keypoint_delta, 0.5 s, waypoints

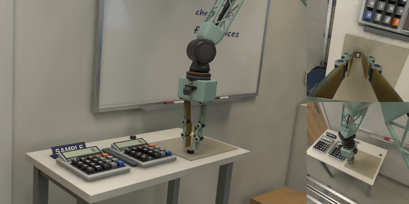R 175 401 1377, 0 100 0, -74 0 67, 28. Base. Camera 1248, 1 19 98, 100 -8 0

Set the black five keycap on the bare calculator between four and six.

R500512500500500500500500500 B500500500
